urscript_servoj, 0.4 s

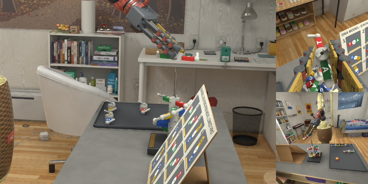R joints -8 -11 60 78 97 -30 105, 733 -40 326, 71 -40 -58, -48 -87 1, 30. Torso joints 287. Camera 696 -1428 527, -5 97 -24, 100 6 3
servoj([-0.1362, -0.1894, 1.0546, 1.3648, 1.6976, -0.5169, 1.8302])
rq_move(197)
set_torso([0.287])

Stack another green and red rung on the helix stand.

servoj([-0.1710, -0.1798, 1.0907, 1.3445, 1.6705, -0.5405, 1.8857])
rq_move(254)
